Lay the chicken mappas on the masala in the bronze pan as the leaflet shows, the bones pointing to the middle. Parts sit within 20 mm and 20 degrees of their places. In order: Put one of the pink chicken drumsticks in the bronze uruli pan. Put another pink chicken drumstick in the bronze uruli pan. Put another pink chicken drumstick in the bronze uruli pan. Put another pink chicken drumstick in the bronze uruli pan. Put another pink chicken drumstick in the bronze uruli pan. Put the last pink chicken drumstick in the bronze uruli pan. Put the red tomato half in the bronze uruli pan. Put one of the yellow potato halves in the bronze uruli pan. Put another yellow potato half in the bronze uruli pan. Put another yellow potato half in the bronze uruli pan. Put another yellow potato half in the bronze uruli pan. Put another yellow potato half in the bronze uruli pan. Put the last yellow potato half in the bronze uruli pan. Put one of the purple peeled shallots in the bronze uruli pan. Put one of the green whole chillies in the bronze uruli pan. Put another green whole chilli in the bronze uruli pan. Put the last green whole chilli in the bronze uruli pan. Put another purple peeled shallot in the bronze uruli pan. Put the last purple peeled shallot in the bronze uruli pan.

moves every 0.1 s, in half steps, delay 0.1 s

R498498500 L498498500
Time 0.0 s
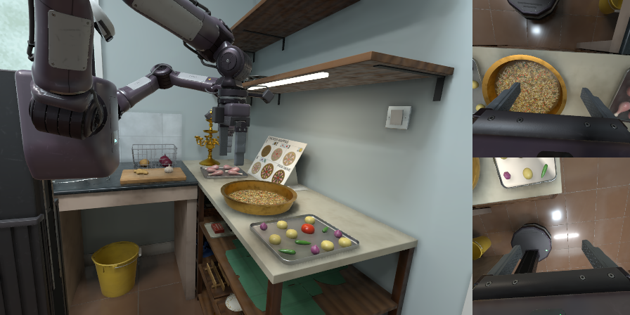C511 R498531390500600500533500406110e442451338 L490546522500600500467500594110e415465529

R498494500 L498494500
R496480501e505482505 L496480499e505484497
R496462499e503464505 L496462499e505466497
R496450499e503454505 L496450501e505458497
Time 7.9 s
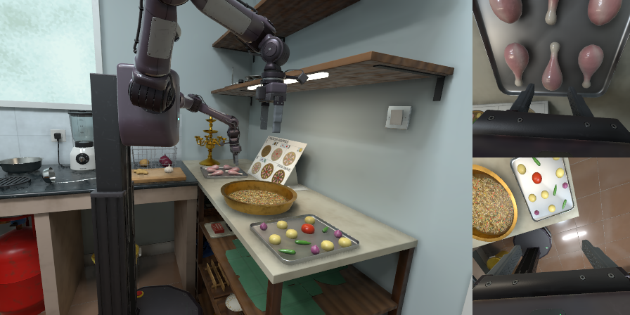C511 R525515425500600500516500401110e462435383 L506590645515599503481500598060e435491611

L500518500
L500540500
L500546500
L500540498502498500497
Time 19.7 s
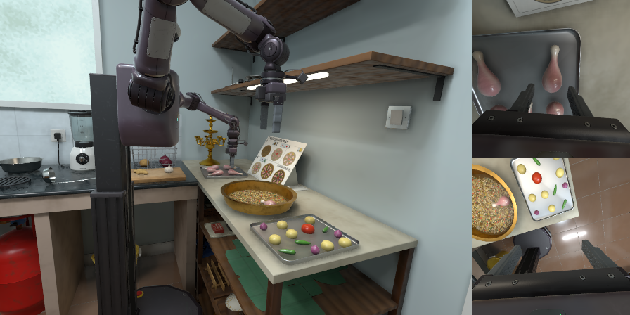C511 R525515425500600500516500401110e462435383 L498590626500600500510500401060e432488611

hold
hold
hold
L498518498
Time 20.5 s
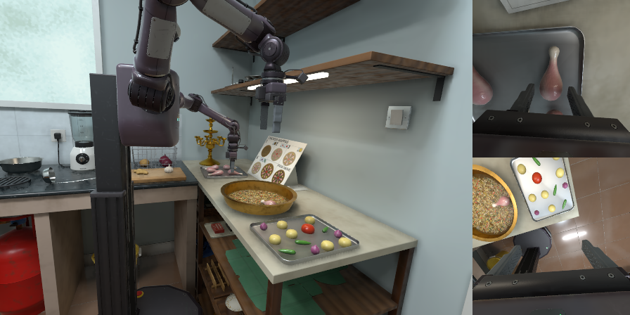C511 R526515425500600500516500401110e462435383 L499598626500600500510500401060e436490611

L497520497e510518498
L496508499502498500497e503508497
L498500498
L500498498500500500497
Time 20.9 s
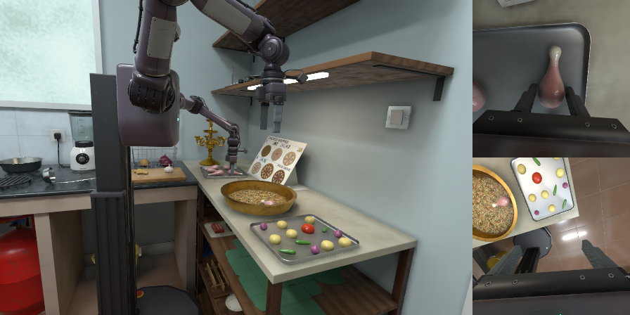C511 R525515425500600500516500401110e462435383 L499602626500600500511500401052e437493610

hold
L498498498500500500497
hold
L497496497500500500497
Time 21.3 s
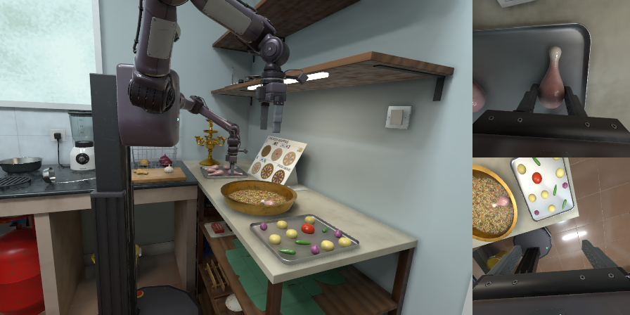C511 R526515425500600500516500401110e462435383 L499602626500600500511500401046e437493610

hold
L500498498500500500497
hold
hold
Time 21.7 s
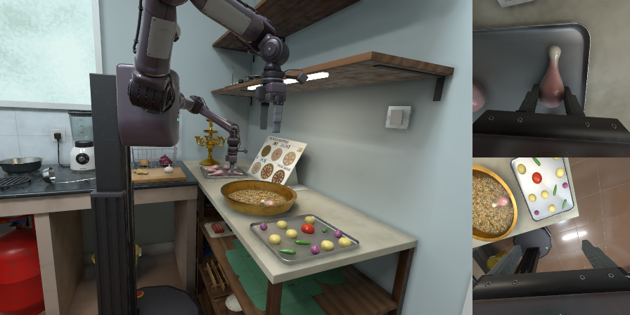C511 R525515425500600500516500401110e462435383 L499602626500600500511500401042e437493610

L498496498
L498484498500500498497
L498470498500500498496
L498454498502500500508
L500446498
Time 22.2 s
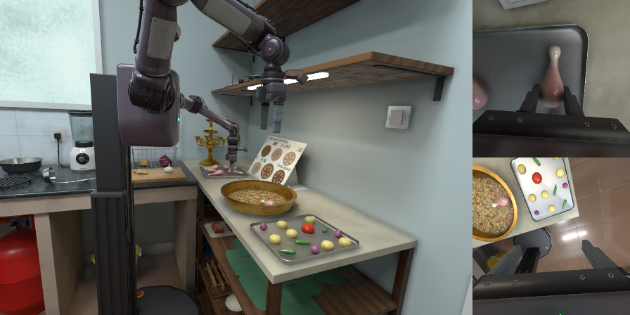C511 R526515425500600500516500401110e462435383 L499599626500600500511500401040e435492611

L499462496
hold
hold
hold
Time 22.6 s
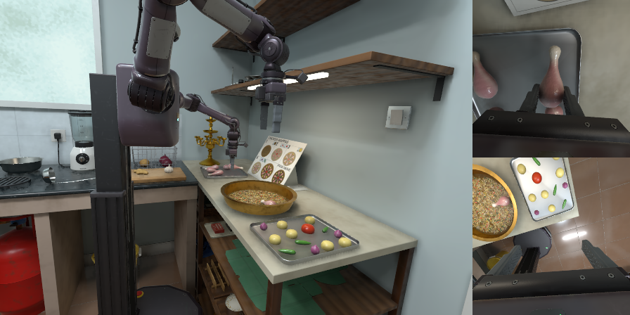C511 R525515425500600500516500401110e462435383 L499592626500600500511500401040e433490611

hold
hold
L498478492
L498458482
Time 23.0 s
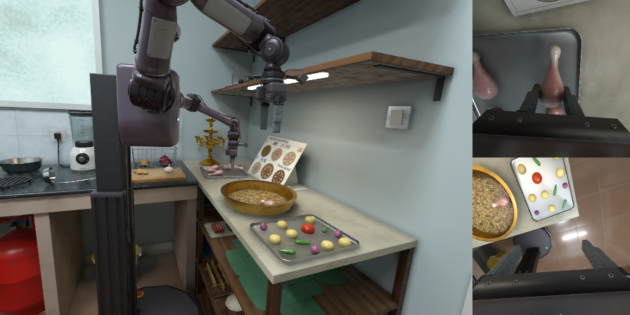C511 R526515425500600500516500401110e462435383 L499592626500600500511500401041e433491611

L499448459500502500500
L498450435498506500500
L501464414500506500500
L500482400500506502500
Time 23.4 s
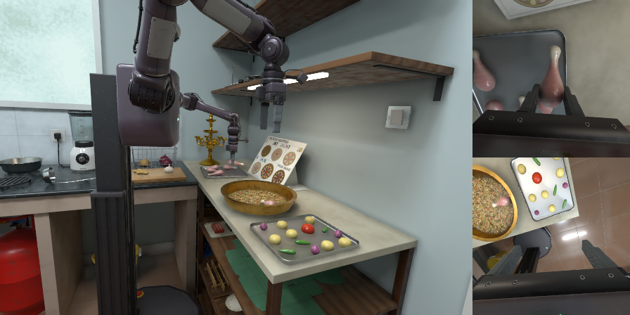C511 R525515425500600500516500401110e462435383 L499583618501600500509500400041e429489612

L501494393500508502500e525494494
L502498391498508500500e531490493
L502498391498508498500e533492493
L498498392500508500500e541496491
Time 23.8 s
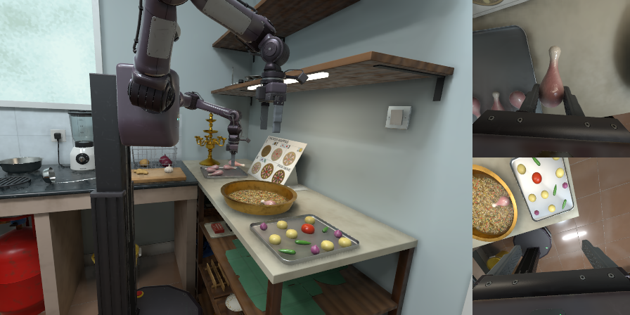C511 R526515425500600500516500401110e462435383 L500581595500600500503500400041e433487611

L498498392500506500500e548496487
L501498393500506500500e556494483
L502498393500508500500e566496475
L502498393498508500500e569496470
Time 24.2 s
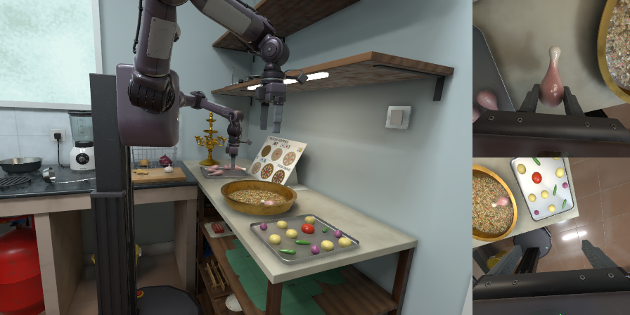C511 R525515425500600500516500401110e462435383 L500581571500600501498501400041e442486609

L501498393498508500500e570498466
L501498393500506500500e575500459
L499500394500506500500e577500450
L501500393500508498500e577502440
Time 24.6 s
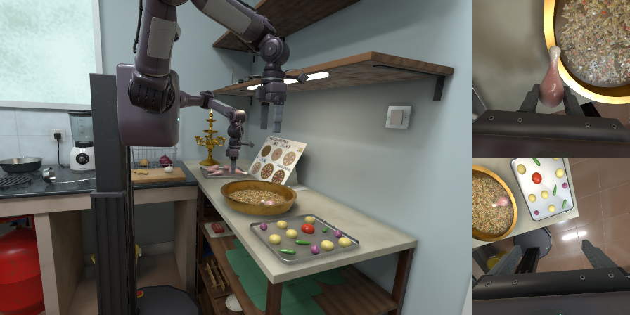C511 R526515425500600500516500401110e462435383 L501581548500600500493500400041e458486601

L501502393500508498500e575490434
L499510398498508500500e573488422
L501534414500506500500
L499560433500504500500
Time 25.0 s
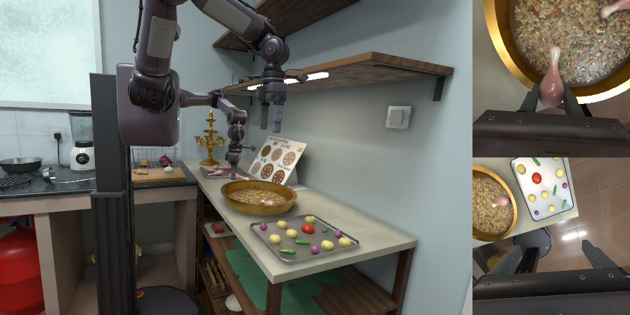C511 R526515425500600500516500401110e462435383 L502582524500600500487500401041e475484586

L499566461
L497560488e509546486
L498542498
L498526500500502498513
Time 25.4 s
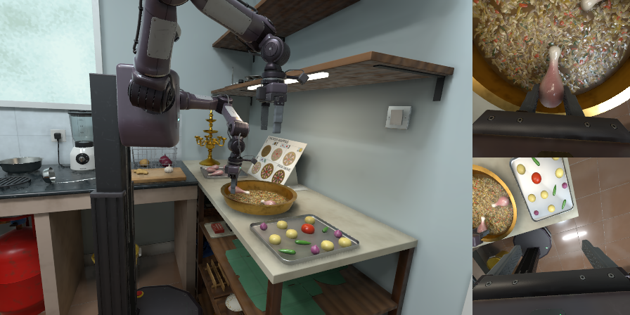C511 R526515424500600500516500401110e462435383 L502596514499600501485500401041e482493577

hold
L498500500
hold
hold
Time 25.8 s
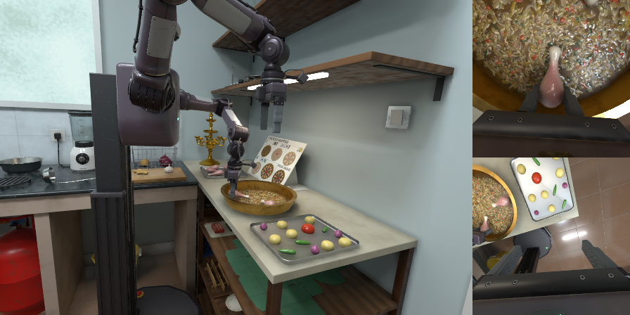C511 R526515424500600500516500401110e462435383 L502599514500600500484500401044e482496576

hold
hold
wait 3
L497500505
hold
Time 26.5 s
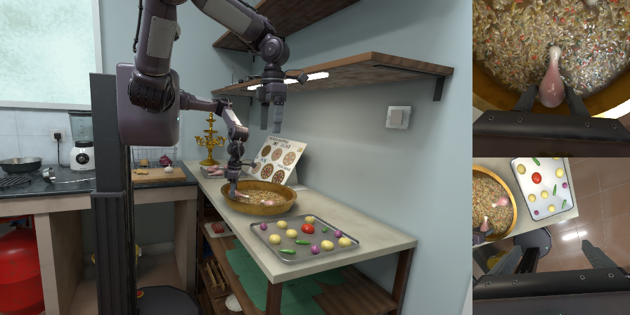C511 R526515424500600500516500401110e462435383 L502599514500600500484500401054e482495576

hold
hold
L498478500
L498454500
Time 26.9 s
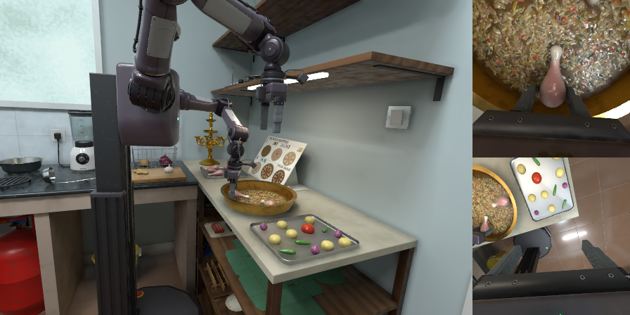C511 R526515424500600500516500401110e462435383 L502599515500600500484500401054e482495577

L497430505500498500500
L492422518500496500500
L486446554500494498500
L480480593499490496506
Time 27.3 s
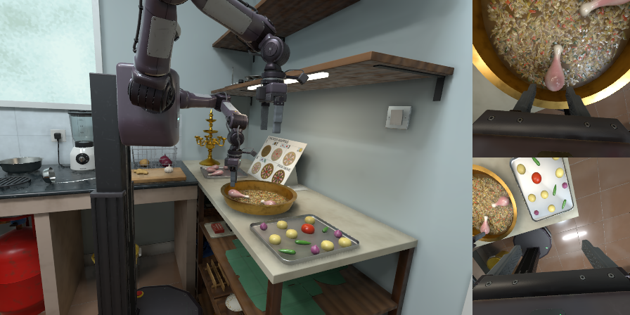C511 R526515424500600500516500401110e462435383 L502584518501600500486500401054e480489581

L476498610499486496500
L476500610499486496500e413492577
L475500608499488496500
L475498608501488496500
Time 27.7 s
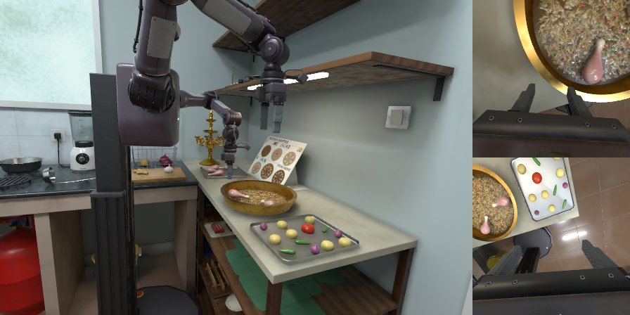C511 R525515425500600500516500401110e462435383 L497583541504600500496500400060e462486598

L475498608501486496500
L475500606501486496500
L475500608501486496500
L475498608501486496500
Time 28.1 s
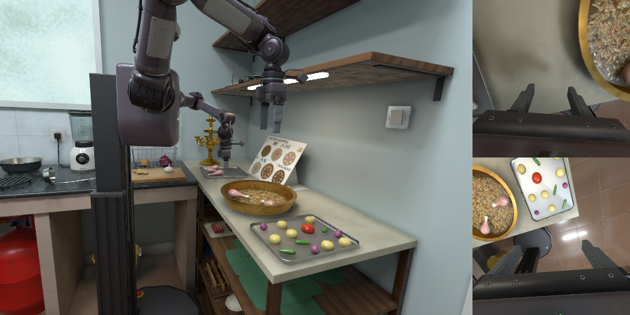C511 R525515425500600500516500401110e462435383 L491583565507600500506500400060e438488610

L477498608501486496500
L477500606501486496500
L477500608501486496500
L475498608501486496500
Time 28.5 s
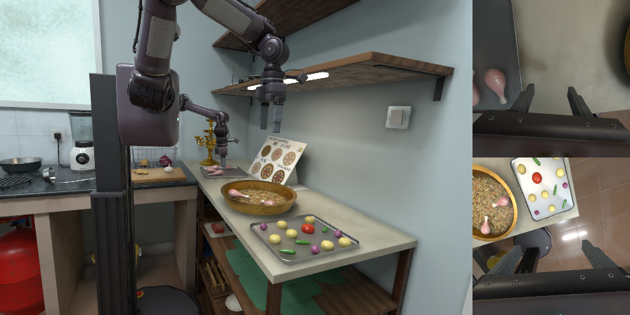C511 R525515425500600500516500401110e462435383 L486583589511599501517500401060e416491613

L475498606503486495500
L476498604503488495500e457512489
L480506593502490498500e472514492
L484514575502490498500e487508497
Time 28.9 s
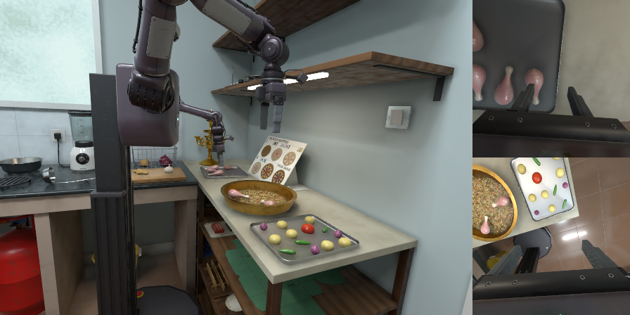C511 R525515425500600500516500401110e462435383 L481584612514599503526500403060e402494611

L489524543
L493532514
L500520498
L499504496
